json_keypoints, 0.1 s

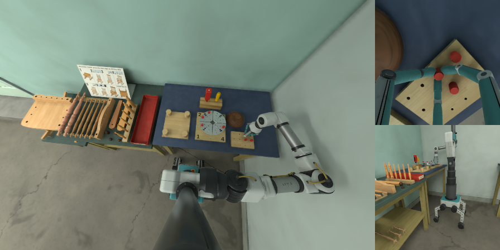R 410 -439 876, 0 0 -100, -97 -26 0, 11, tips 0 -10 198, 11 7 199, -11 7 199. Base. Camera 64 -5 1851, 36 4 -93, 11 -99 -1
{"arm": {"points": [410.2, -438.8, 995.6, 425.1, -435.1, 875.5, 395.1, -443.2, 875.6], "thumb": [0.0, -9.6, 198.2], "index": [11.1, 6.8, 199.1], "middle": [-11.2, 7.1, 198.9]}, "base": [0.0, 0.0, 0.000]}

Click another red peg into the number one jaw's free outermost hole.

{"arm": {"points": [410.0, -438.6, 1005.7, 434.5, -432.3, 885.7, 385.1, -445.6, 885.8], "thumb": [0.0, 15.3, 188.2], "index": [-22.4, -12.4, 181.4], "middle": [21.2, -12.1, 181.2]}, "base": [0.1, 0.0, 0.000]}
